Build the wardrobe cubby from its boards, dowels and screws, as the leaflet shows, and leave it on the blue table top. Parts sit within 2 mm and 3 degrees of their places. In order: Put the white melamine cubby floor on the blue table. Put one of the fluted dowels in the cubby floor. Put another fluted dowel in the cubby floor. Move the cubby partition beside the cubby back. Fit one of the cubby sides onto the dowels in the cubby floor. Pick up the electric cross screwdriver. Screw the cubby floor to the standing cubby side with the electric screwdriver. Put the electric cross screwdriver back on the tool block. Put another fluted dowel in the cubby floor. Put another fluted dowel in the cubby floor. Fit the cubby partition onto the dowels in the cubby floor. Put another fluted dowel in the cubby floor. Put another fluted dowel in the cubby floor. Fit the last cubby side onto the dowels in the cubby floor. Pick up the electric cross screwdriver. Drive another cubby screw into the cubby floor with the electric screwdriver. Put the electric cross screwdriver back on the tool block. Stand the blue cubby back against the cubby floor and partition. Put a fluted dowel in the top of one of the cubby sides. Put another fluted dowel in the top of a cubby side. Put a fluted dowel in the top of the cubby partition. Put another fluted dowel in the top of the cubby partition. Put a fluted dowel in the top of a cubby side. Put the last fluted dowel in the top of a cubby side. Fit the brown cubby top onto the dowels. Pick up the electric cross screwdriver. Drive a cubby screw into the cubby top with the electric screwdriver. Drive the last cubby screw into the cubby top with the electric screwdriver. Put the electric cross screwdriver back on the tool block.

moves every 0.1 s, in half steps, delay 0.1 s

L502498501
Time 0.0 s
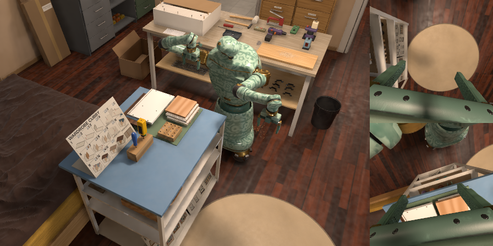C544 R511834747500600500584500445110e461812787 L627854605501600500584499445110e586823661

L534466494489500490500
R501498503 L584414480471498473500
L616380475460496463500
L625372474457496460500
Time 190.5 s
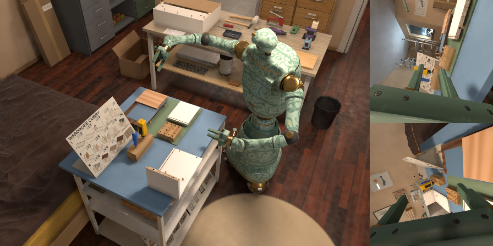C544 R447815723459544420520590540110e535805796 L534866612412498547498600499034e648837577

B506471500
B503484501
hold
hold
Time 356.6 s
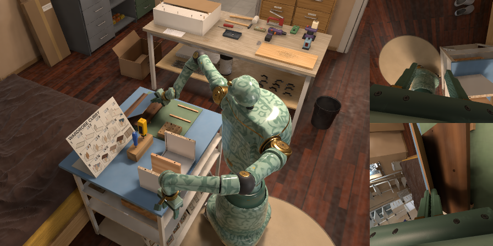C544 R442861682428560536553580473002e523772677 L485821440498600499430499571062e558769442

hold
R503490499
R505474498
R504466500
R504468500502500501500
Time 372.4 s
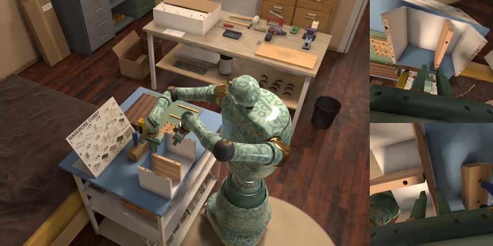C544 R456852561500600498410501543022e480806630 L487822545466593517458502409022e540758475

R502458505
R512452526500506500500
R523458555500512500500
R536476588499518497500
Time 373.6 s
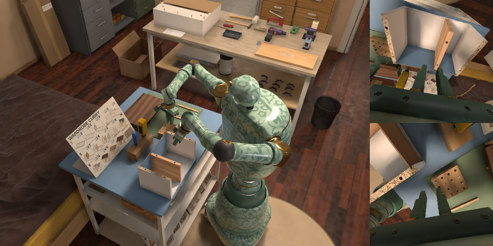C544 R478846612500600497431502573022e513790674 L487822546466593517458502409022e540758475

R510574522501504498500
R505576509
R503576504
R502576501
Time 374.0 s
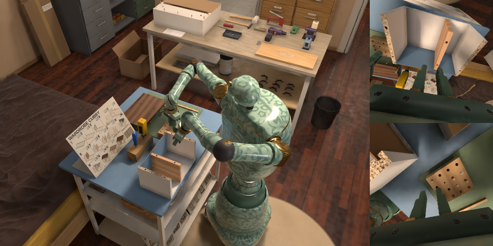C544 R480864617501600498434502575022e517790676 L487822545466593517458502409022e540758475

R502572501
R502544501
R500514500
hold
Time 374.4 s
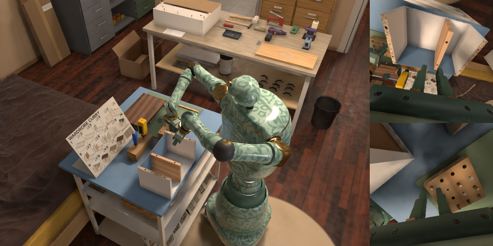C544 R480874617501600498434502575022e514792675 L487822545466593517458502409022e540758475

hold
R499518497
R499534497
R499534497
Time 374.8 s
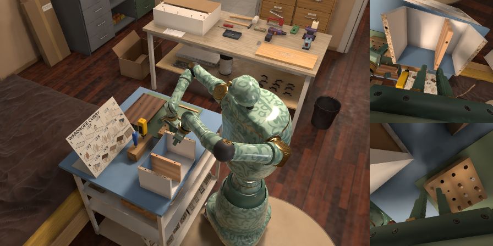C544 R479878617501600498434502575022e513794674 L487822545466593517458502409022e540758475

R501526498
R502516501
hold
hold
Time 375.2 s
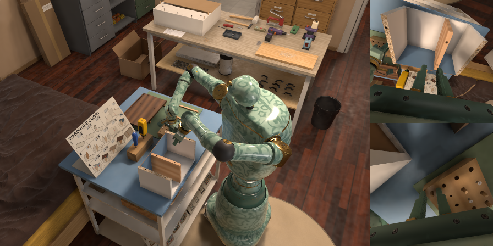C544 R479881616501600498434502575022e512795673 L487822545466593517458502409022e540758475

R500502500500500500478
hold
hold
hold
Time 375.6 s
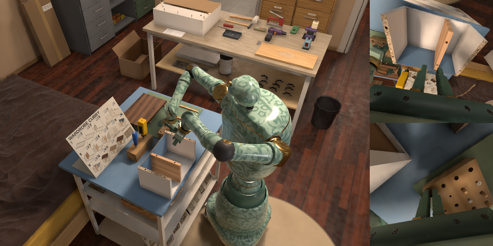C544 R479881617501600498434502575006e512795673 L487822545466593517458502409022e540758475

hold
hold
R503490499 L517484464498488495500
R501476498 L534466428498474490500
R501462498 L546470407497466488500
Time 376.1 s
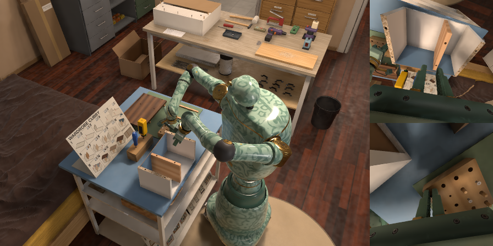C544 R479879617501600498434502575006e513794674 L489819540468594514464502407022e544754470

R500450500 L548482399497460483500
R499424502 L547488394495458482500
R498394499 L549488395496460480500
R502382492 L554486395500460482500
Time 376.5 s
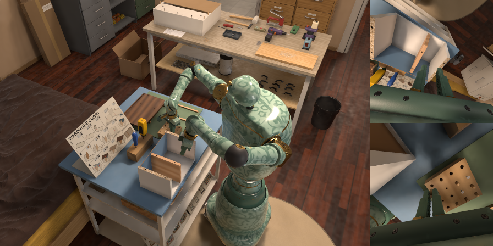C544 R479864616500600497434502575006e517789677 L499814518477597503493502400022e555750457

R500386480 L554488395500460482500
R496410447500496500500 L551488396500458480500
R495438412500490500500 L551488396502458481500
R494468389503488499500e397532423 L549488395504458482500
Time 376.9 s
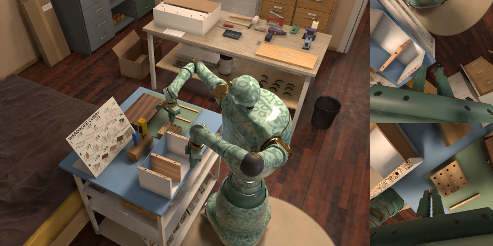C544 R479843611500600497433502574006e515789675 L509811498488599499520502402022e566749447

R496492377502488501500e395524404 L548488403503462484500
R495500374501488503500 L530494441501476489500
R496502377499488502500 L511500481
R494504376497488501500
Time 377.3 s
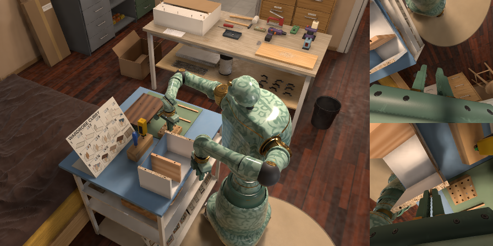C544 R478838582500600499425501566006e488796649 L518809479499600500544501410022e578750439

R497504375497490501500
R497502375499490502500
R497502375499488502500
R497504375497488501500
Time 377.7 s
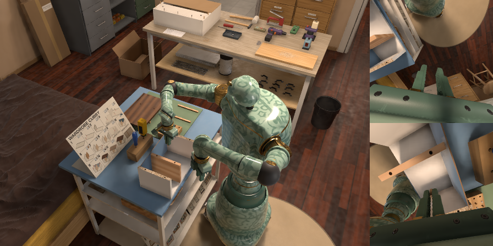C544 R476838558500600499421501561006e479797629 L518809479499600500544500410022e578749439

R496504377497488501500
R497502375499488502500
R498504377498488504500 L502502501
R496512390496490503500
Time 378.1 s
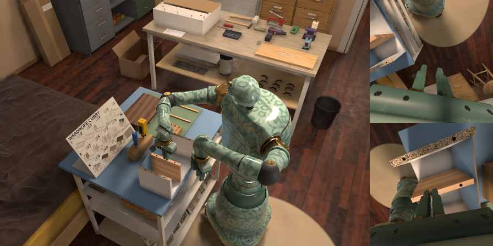C544 R475838527500600500415500552006e477798595 L518809479499600500544500410022e578749439

R498516411497492501500
R500512449
R501508483497498501500
hold
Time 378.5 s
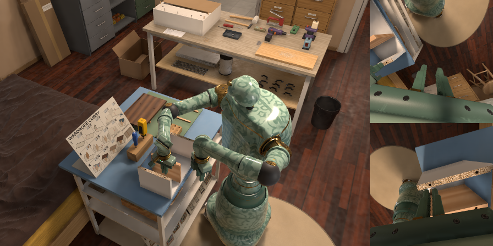C544 R474840511500600500412500548006e480799583 L518809479499600500544500410022e578749439

hold
hold
R500502500
hold
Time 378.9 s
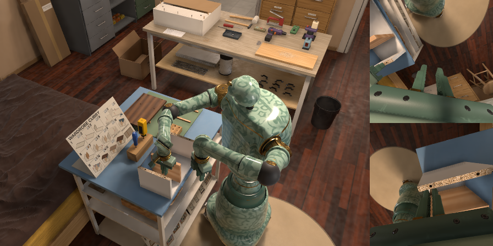C544 R474841511499600499412500547006e480800583 L518809479499600500544500410022e578749439

R500502500
R500502500
R500502500
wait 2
R501510498
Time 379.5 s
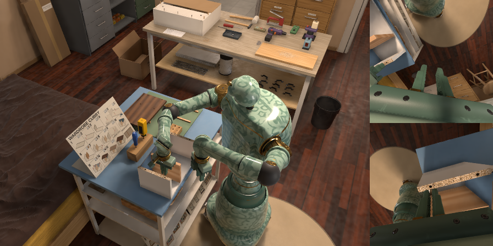C544 R474841511500600499412500548006e480800583 L518809479499600500544500410022e578749439

R503520495
R502518496
R501512498499500502500
R500510500
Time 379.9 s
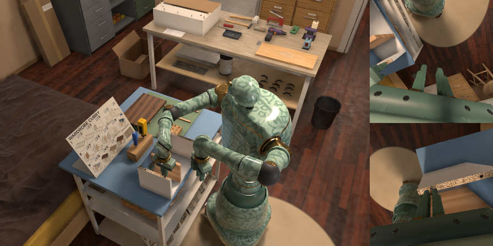C544 R474844510499600499412500548006e481802582 L518809479499600500544500410022e578749439

R499510502
R502510501
R502508501
R500506500
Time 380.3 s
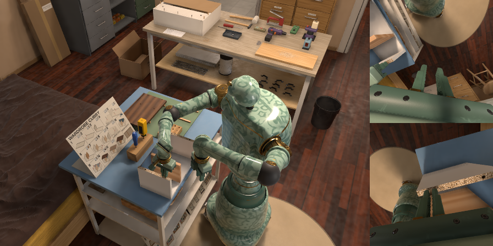C544 R474845510499600498412500548006e481803582 L518809479499600500544500410022e578749439

hold
hold
R500514500500500500500
R501520498
R501512498
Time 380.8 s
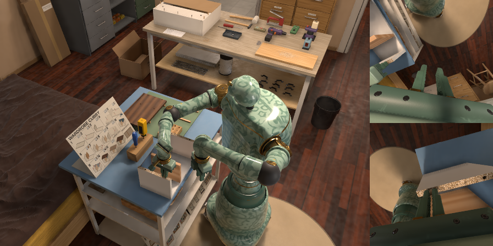C544 R474846510499600498412500548006e481804582 L518809479499600500544500410022e578749439

R501504498501500498510 L500502500
R500504500501500498507
hold
R502500501
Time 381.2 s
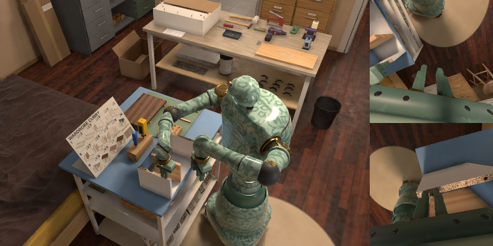C544 R473847510500600499412501547013e481804582 L518809479499600500544500410022e578749439

R502496501
R500484500
R500472500
R500480500
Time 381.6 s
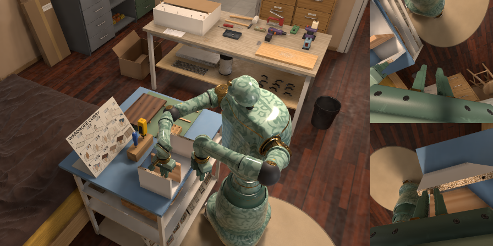C544 R474844510500600499412501547013e481803582 L518809479499600500544500410022e578749439

R502494501
hold
R500502500499500502487
hold
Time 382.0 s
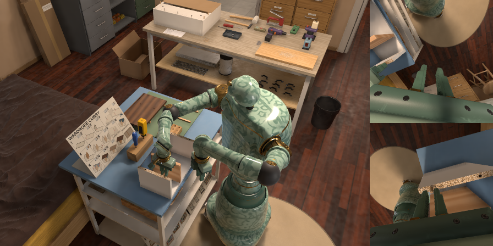C544 R474842510500600499412501547012e480801582 L518809479499600500544500410022e578749439

R502502501500500500500
hold
R500504500
R500510500
R502516501
